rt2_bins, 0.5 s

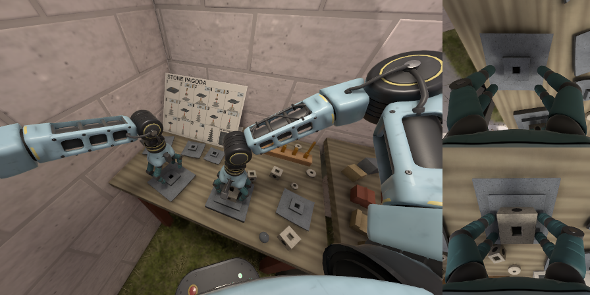R 365 -113 760, 0 1 -100, 57 82 1, 66, tips 19 -41 130, 19 41 131, -19 41 131, -19 -41 131. L 489 106 777, 0 0 -100, 67 -75 0, 66, tips 19 41 131, 19 -41 132, -19 -41 132, -19 41 131. Base. Camera 131 -19 1253, 66 -16 -73, -23 -97 0

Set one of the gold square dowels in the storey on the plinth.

0 129 127 153 128 128 128 158 128 138 129 128 118 128 128 118 128 128 138 128 128 128 128 128 128 128 104 128 128 128 128 128 128 128 128 128 128 128 128 128 128 128
